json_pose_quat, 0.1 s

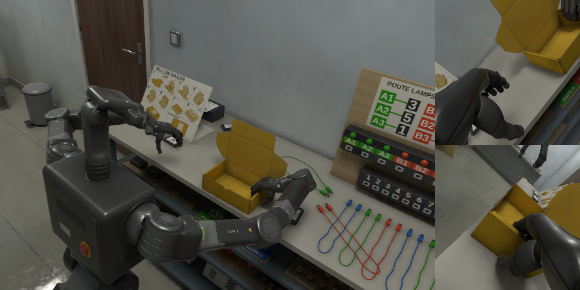R 578 -189 881, -4 25 -97, -15 95 26, 21, tips 15 29 124, 21 65 125, 4 65 125, -12 65 121, -27 67 109. L 471 208 1001, 16 -7 -98, -91 38 -17, 74, tips 15 -2 125, 21 -91 125, 4 -91 125, -13 -92 122, -26 -90 109. Base. Camera -365 -675 1805, 67 51 -54, 64 -77 7
{"right": {"position": [0.578, -0.189, 0.881], "rotation": [0.011, 0.078, -0.988, -0.129], "gripper": 0.021, "thumb": [0.015, 0.029, 0.124], "index": [0.021, 0.065, 0.125], "middle": [0.004, 0.065, 0.125], "ring": [-0.012, 0.065, 0.121], "little": [-0.027, 0.067, 0.109]}, "left": {"position": [0.471, 0.208, 1.001], "rotation": [0.048, -0.554, 0.828, -0.073], "gripper": 0.074, "thumb": [0.015, -0.002, 0.125], "index": [0.021, -0.091, 0.125], "middle": [0.004, -0.091, 0.125], "ring": [-0.013, -0.092, 0.122], "little": [-0.026, -0.090, 0.109]}, "base": [0.000, 0.000, 0.000]}

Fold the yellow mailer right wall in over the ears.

{"right": {"position": [0.578, -0.189, 0.899], "rotation": [0.007, 0.060, -0.992, -0.110], "gripper": 0.020, "index": [0.021, 0.064, 0.125], "middle": [0.004, 0.064, 0.125], "ring": [-0.012, 0.064, 0.122]}, "left": {"little": [-0.027, -0.093, 0.107]}}
